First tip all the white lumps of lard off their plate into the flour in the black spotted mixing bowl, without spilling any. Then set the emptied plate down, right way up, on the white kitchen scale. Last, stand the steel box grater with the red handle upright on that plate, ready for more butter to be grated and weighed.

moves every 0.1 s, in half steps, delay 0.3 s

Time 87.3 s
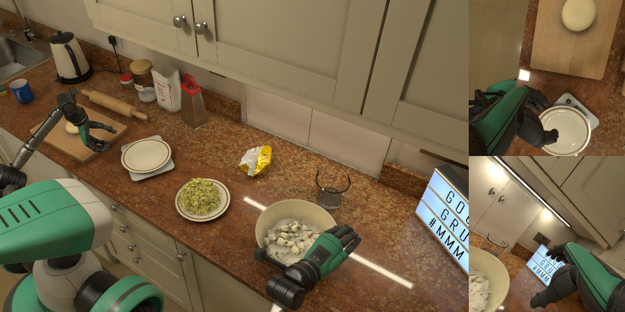C545 R552710382546577545555436554089t515495625i521599626m504599625r488600622l472600605e481741291 L372739525576560524560420510050t515485624i521421625m504420625r488420622l473418609e300735467

hold
L510496510504502499500t500503500i500497500m500498500r500498500l500497500
L518494524513502499500t500508500i500492500m500492500r500492500l500492500
L533490546524504499500t500513500i500487500m500487500r500487500l500492499
L549484564534508498500t500516500i500484500m500484500r500485500l500487496
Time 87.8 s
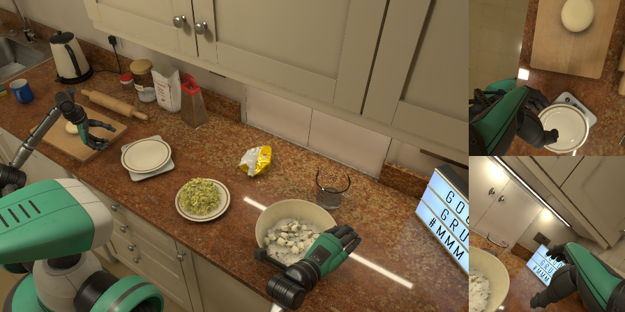C545 R553710382546577545555436554089t515495625i521599626m504599625r488600622l472600605e481741291 L372737525577559525559420509050t515486624i521421625m504420625r488420622l473418609e300735468

L564478580545510498500t500517500i500483500m500483500r500484500
L569476589551510501500t500514499i500487499m500486500r500486500l499486493
L574474587554508504500
L574472582556508507500
L572472572556508512500e548500518
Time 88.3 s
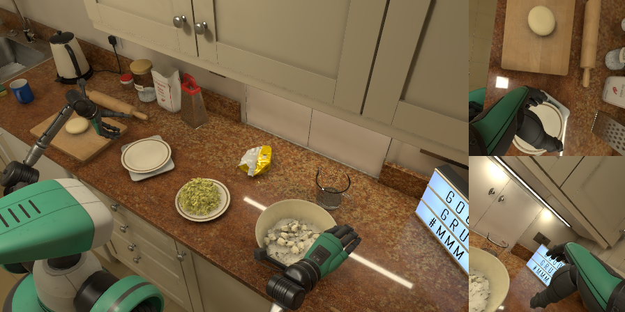C545 R553710382546577545555436554089t515495625i521599626m504599625r488600622l472600605e481741291 L384733541579550535558420483094t515507624i521398625m504399625r488399622l473404606e308737472

L570472563555508516500e548496515
L570476555552506519500e548500512
L570482544552504522500
L570490532551504526500
L569492522548504529500
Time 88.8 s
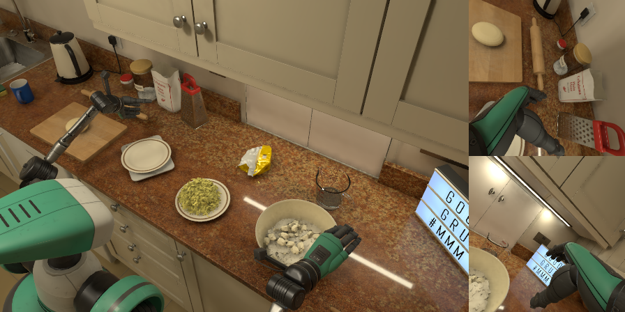C545 R553710382546577545555436554089t515495625i521599626m504599625r488600622l472600605e481741291 L402726560579538549562444444096t515512623i521396625m504394625r488393622l473399604e322738478

L563496511542502529500
L555500505535502527500
L538500502525500520500
L524498502515500513500
L511498500508500506500
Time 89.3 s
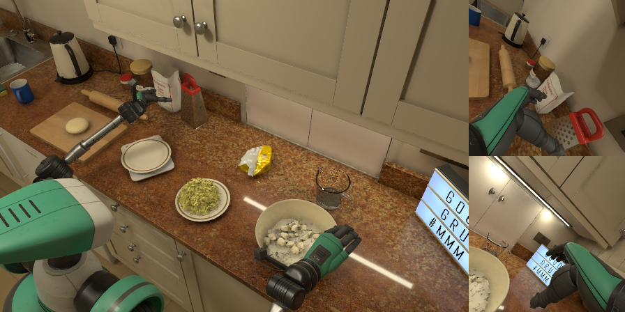C545 R553710382546577545555436554089t515495625i521599626m504599625r488600622l472600605e481741291 L419724567571534561568487428096t515512623i521396625m504393625r488393622l473399604e335739480

hold
hold
hold
L506504506
L514508512e513494502
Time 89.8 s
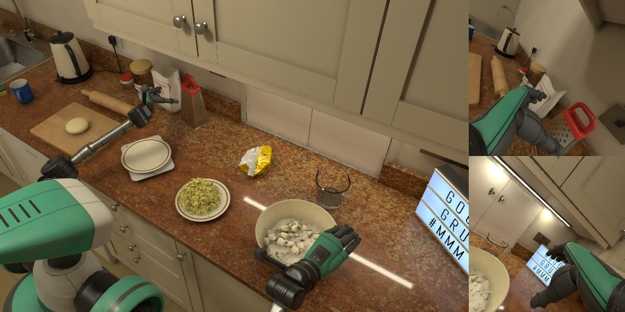C545 R553710382546577545555436554089t515495625i521599626m504599625r488600622l472600605e481741291 L424723568569534564568500427096t515512623i521396625m504393625r488393622l473399604e339739480

L527512522500502500500
L535516530
L542520535500502500500
L542520535500502500500
L536518532
L532514527
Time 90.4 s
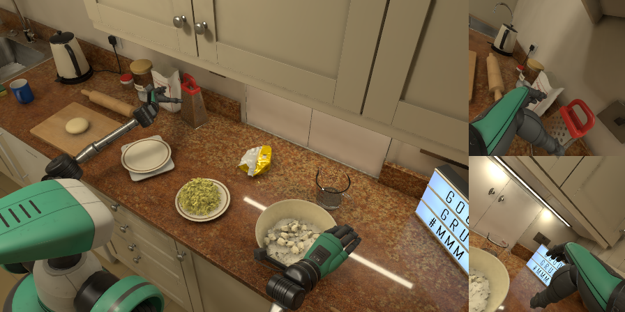C545 R553710382546577545555436554089t515495625i521599626m504599625r488600622l472600605e481741291 L429726572569534563567500426096t515512623i521396625m504393625r488393622l473399604e345738480

L529512527
L528512526
L525510523
L521510519
L515506513
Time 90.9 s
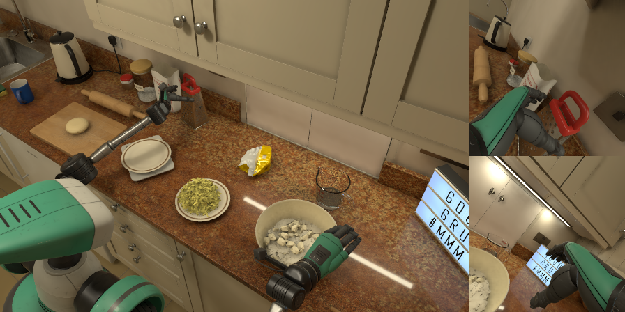C545 R553710382546577545555436554089t515495625i521599626m504599625r488600622l472600605e481741291 L439731580570534563567500425096t515512623i521396625m504393625r488393622l473399604e359736479

L508504509
hold
hold
hold
hold
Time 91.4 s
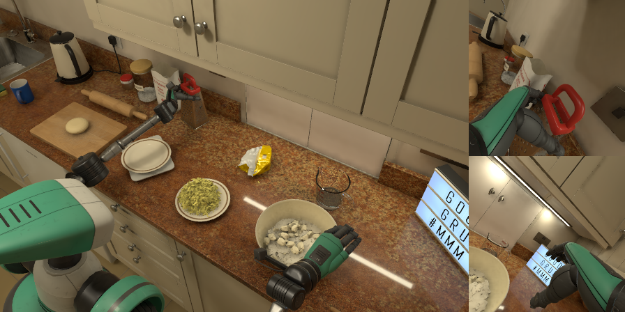C545 R553710382546577545555436554089t515495625i521599626m504599625r488600622l472600605e481741291 L444734585570534563567500425096t515512623i521396625m504393625r488393622l473399604e370733475

Lt500491501i500505500m500505500r500505500l500505503
hold
Lt500493501i500503500m500505500r500504500
Lt500499500i500494498m500505500r500504500l500502501
Lm500505500r500504500l500502501
Lm500505500r500504500l500502501
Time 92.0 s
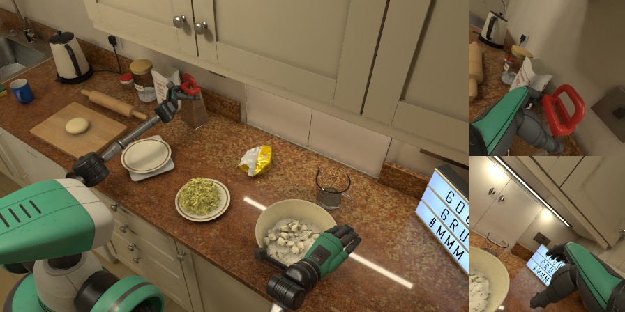C545 R553710382546577545555436554089t515495625i521599626m504599625r488600622l472600605e481741291 L444734585570534563567500426090t515505624i521402627m504397625r488397622l473403606e370733475

Lm500505500r500504500l500504502
Lm500505500r500504500l500504502
Lm500505500r500504500l500504501
Lm500505500r500504500l500504501
Lm500505500r500504500l500503500
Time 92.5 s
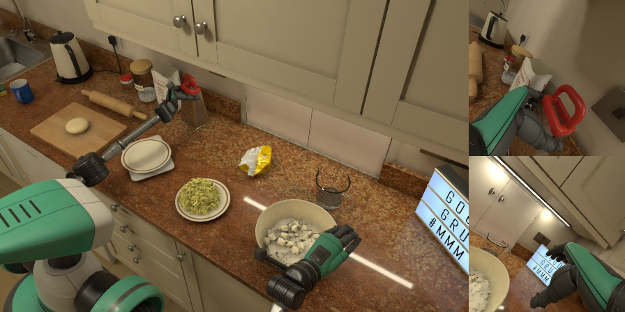C545 R553710382546577545555436554089t515495625i521599626m504599625r488600622l472600605e481741291 L444734585570534563567500426087t515504624i521400626m504405625r488403622l473407608e370733475

Lm500505500r500504500l499497499
Lm500505500r500504500
Lt500497501m501500500r500499500l499493498
Lt500481502i500505502m500504500r500499500
Lt501463500i500514503m500508499
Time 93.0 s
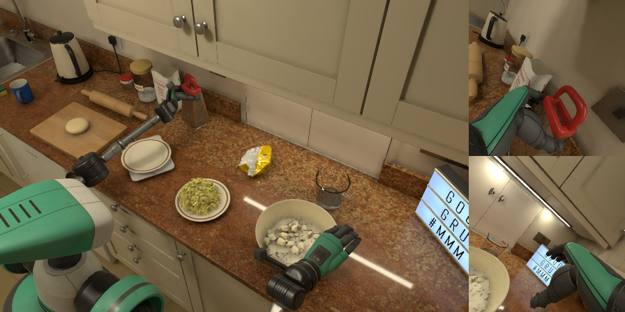C545 R553710382546577545555436554089t515495625i521599626m504599625r488600622l472600605e481741291 L444733585570534563567500426084t515505624i521400626m504412625r488410622l473414610e370733475

Lt502453495i500520503m500514498l500499500
Lt502458495m500518497r500508500l500502501
hold
Ll500499500
L500500500t501458495r500508500
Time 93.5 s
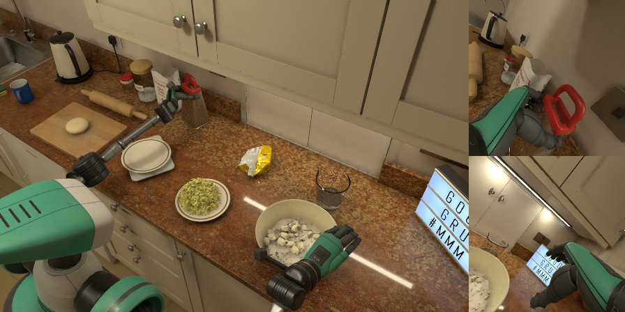C545 R553710382546577545555436554089t515495625i521599626m504599625r488600622l472600605e481741291 L444733585570534563567500425076t515498625i521404627m504410626r488408622l472408608e370733475

hold
hold
L500492500
L500482500
L500464500
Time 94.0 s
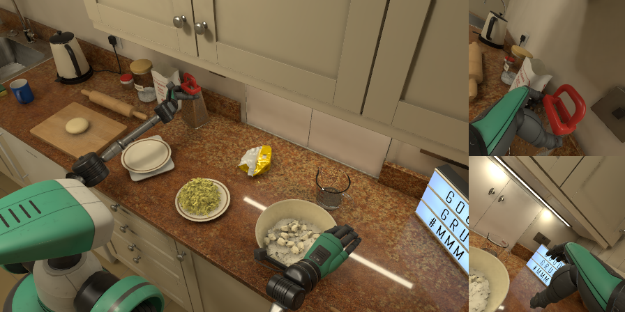C545 R553710382546577545555436554089t515495625i521599626m504599625r488600622l472600605e481741291 L444733585570534563567500426075t516499625i521406628m504411625r487410622l473408608e370733475

L497450494501502499500t500458495r501507500
L488438481501506499500e463486514
L475436468500512500500
L463440453500520500500
L451452438500526500500
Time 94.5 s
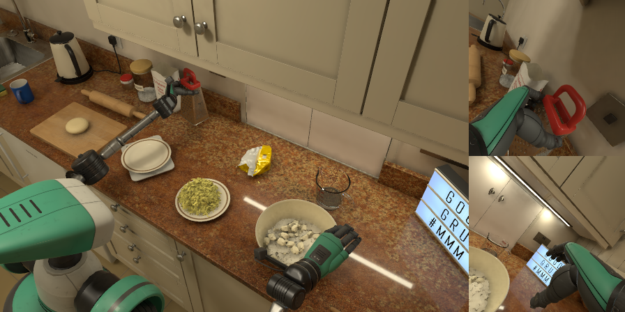C545 R553710382546577545555436554089t515495625i521599626m504599625r488600622l472600605e481741291 L444726584571534562566500425075t516499625i521406628m503411625r487410622l473408608e370730475

L443458427500532500500
L440466421500536500500e375516504
L440478418500538500500e377510494
L439488417500538500500t500458495r501508500e381508484
L438500418497538500500e384506476
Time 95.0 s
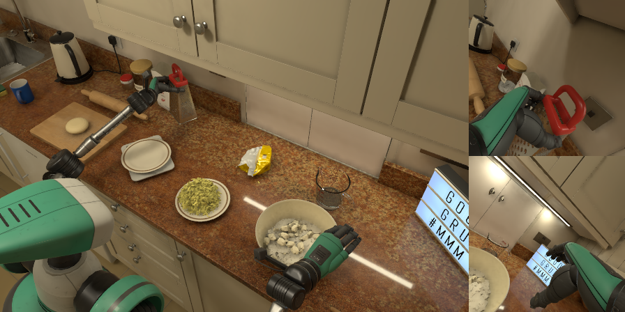C545 R553710382546577545555436554089t515495625i521599626m504599625r488600622l472600605e481741291 L433713569582534546549500413075t515499625i521406628m503411625r487409622l473408608e346733481

L438502418499540499500e386500466
L439508420500538500500e393494459
L442508420500536500500e402484453
L445514423500532500500
L446516427499530499500
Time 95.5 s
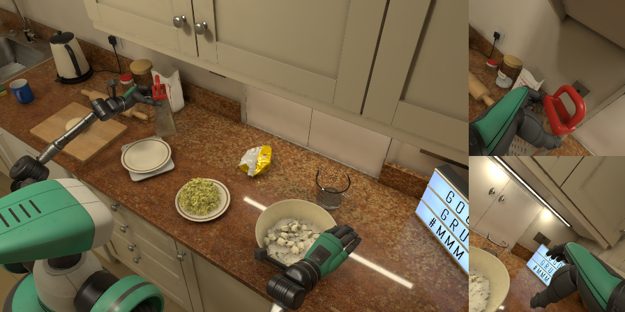C545 R553710382546577545555436554089t515495625i521599626m504599625r488600622l472600605e481741291 L418712547593534517518500402075t515499625i521406628m503411625r488409622l473408608e316735476

L451518436499524499500
L460516447500520500500
L471512461500514500500
L482506476500508500500
L492502489500504500500
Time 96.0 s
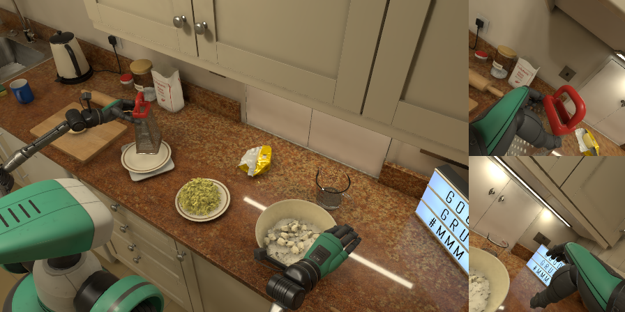C545 R552710382546577545555436554089t515495625i521599626m504599625r488600622l472600605e481741291 L404716528594534494494500400075t515499625i521406628m503411625r488409622l473408608e293730462

L497500497
hold
hold
L499502501
L499508501
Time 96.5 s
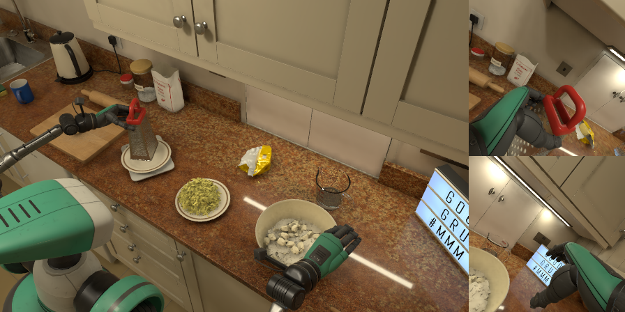C545 R553710382546577545555436554089t515495625i521599626m504599625r488600622l472600605e481741291 L401718523593534489488500401075t515499625i521406628m503411625r488409622l473408608e287726457

L497516503
L497522506
L497524506
L499524504
L499522501t500459495i499513502m501517498
L500518500
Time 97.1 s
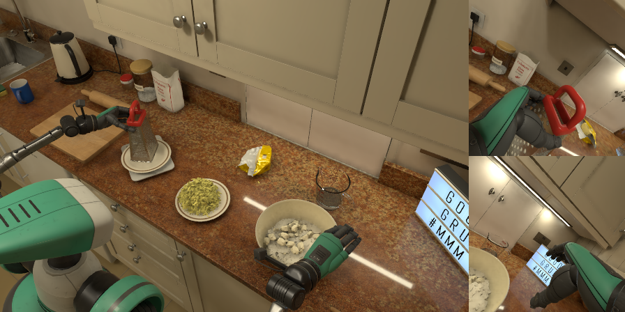C545 R553710382546577545555436554089t515495625i521599626m504599625r488600622l472600605e481741291 L401721524593534489488500401075t515499625i521406628m503411625r488409622l473408608e286726456

L500508500
L500508500m501515498r500505500
hold
hold
L501508501t500467498i500510501m500511498r500504500
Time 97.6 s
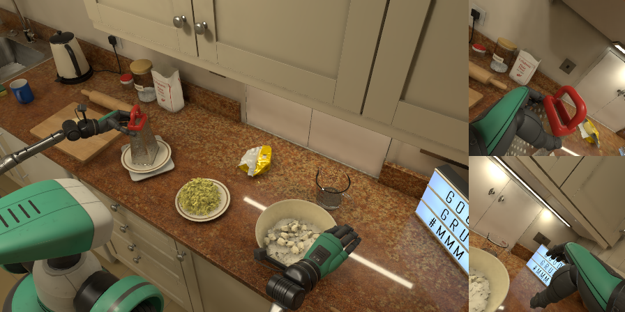C545 R552710382546577545555436554089t515495625i521599626m504599625r488600622l472600605e481741291 L401725525593534489488501401076t514500625i520406628m504412625r488410622l473408608e286726456

Lt500489501i500503501m500504500r500501500
Lt500501500i500499500m500499500r500499500
Lm500498500r500498500l500499499
Lt499500500i499498499m500498500r500498500l500498499
Lt499500501i500499500m500497500r500497500l500497499
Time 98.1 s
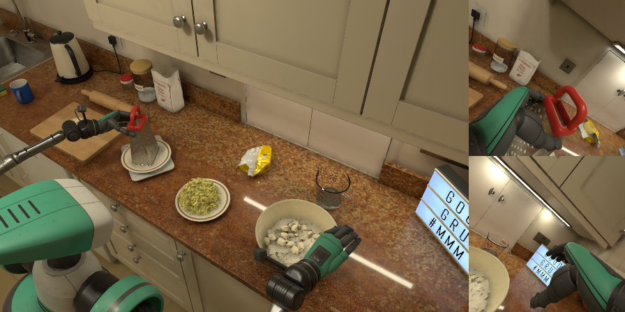C545 R552710382546577545555436554089t515495625i521599626m504599625r488600622l472600605e481741291 L401726525593534489488501401077t515501625i521406628m504412625r488410621l473408608e286726456

Lt499504500i500497499m500493500r500493500l500494498
Lt499507499i501491498m500485500r500486500l500490495
Lt500506498i501488497m500486500r500488500
Lt500505498l499494497
Lt500502499i500495498
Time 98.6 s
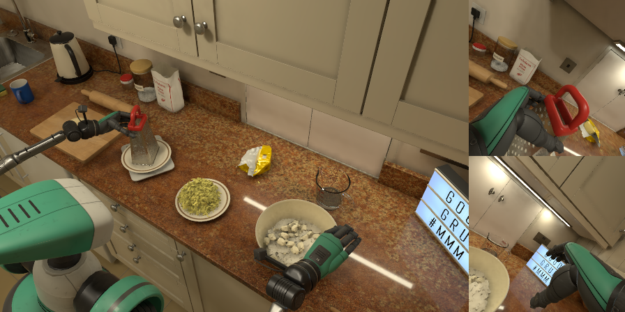C545 R553710382546577545555436554089t515495625i521599626m504599625r488600622l472600605e481741291 L401726525593534489488500401086t515508624i520405627m505407625r488405622l472403606e286726456

hold
Lt500499501
hold
hold
hold
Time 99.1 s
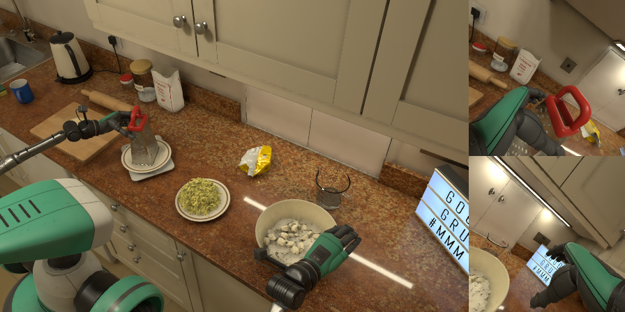C545 R553710382546577545555436554089t515495625i521599626m504599625r488600622l472600605e481741291 L401727525593534489488500401096t515513622i521394624m504393626r488394622l472396602e286726456

hold
hold
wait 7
L494498500
L487494501
L477490502
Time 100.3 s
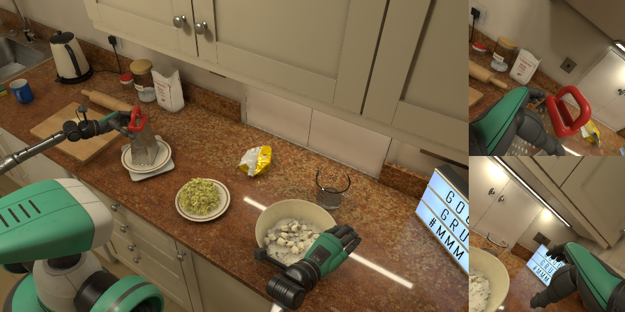C545 R553710382546577545555436554089t515495625i521599626m504599625r488600622l472600605e481741291 L401727525593534489488500401096t515512623i521394624m504393626r488394622l472396602e286726456

L469486505
L457484505
L450480506
L442476506
L438476508
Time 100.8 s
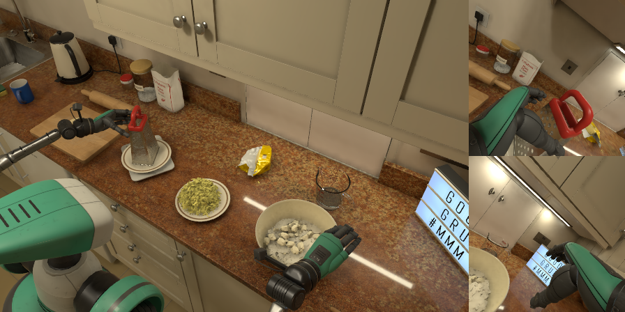C545 R553710382546577545555436554089t515495625i521599626m504599625r488600622l472600605e481741291 L396725526593534489488500401096t515512623i521394624m504393626r488394622l472396602e284723453

L436476509
L442478506
L457484505
L473490504
L487496501
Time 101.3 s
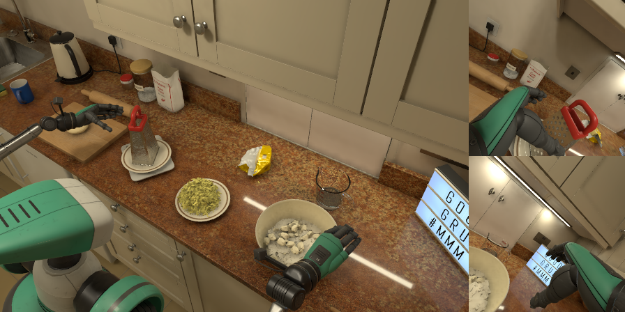C545 R553710382546577545555436554089t515495625i521599626m504599625r488600622l472600605e481741291 L380719528593534489488500401096t515512623i521394624m504393626r488394622l472396602e279719445

hold
L500500500
hold
hold
hold
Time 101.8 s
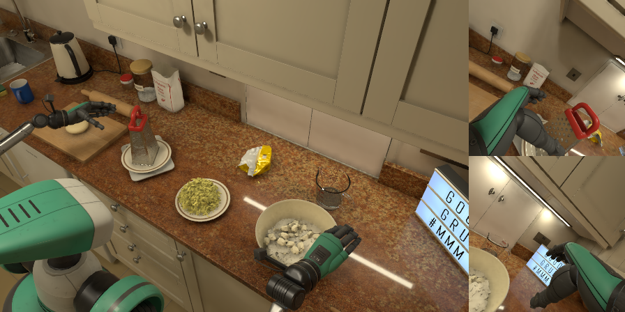C545 R553710382546577545555436554089t515495625i521599626m504599625r488600622l472600605e481741291 L375717528593534489488500401096t515512623i521394624m504393626r488394622l472396602e277718442

hold
hold
hold
hold
hold
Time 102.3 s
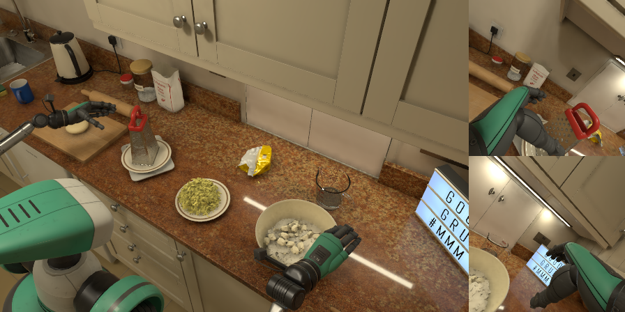C545 R553710382546577545555436554089t515495625i521599626m504599625r488600622l472600605e481741291 L375717528593534489488500401096t515512623i521394624m504393626r488394622l472396602e277718442

hold
hold
hold
hold
hold
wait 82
done
